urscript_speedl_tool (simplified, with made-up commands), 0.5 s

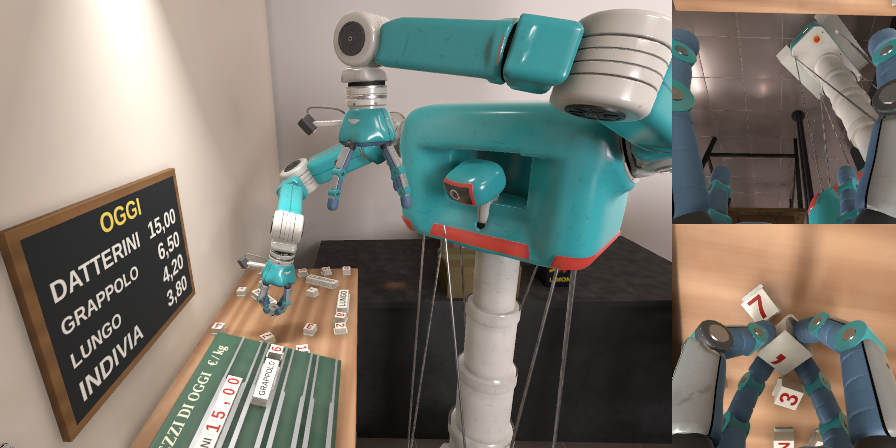R -176 488 853, -24 97 -1, 64 17 75, 22, tips 0 -17 123, 18 0 123, 0 18 123, -18 0 123. L 44 142 583, 0 100 0, -68 0 73, 126, tips 0 73 123, 73 0 123, 0 -73 123, -73 0 123. Base. Camera 573, -1 31 95, 100 4 0

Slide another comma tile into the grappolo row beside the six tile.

right: speedl(in_tool([-0.147, -0.082, -0.002, 0.07, 0.16, -1.19]), a=5)
right: rq_move(241)
right: set_thumb([0.000, 0.002, 0.000])
right: set_index([-0.004, 0.002, -0.002])
right: set_middle([0.000, -0.002, 0.000])
right: set_ring([0.002, 0.002, 0.000])
left: speedl(in_tool([0.000, 0.000, 0.000, 0.00, 0.00, 0.00]), a=5)
left: rq_move(0)
left: set_thumb([0.000, 0.000, 0.000])
left: set_index([0.000, 0.000, 0.000])
left: set_middle([0.000, 0.000, 0.000])
left: set_ring([0.000, 0.000, 0.000])
set_base([0.000, 0.000, 0.000])
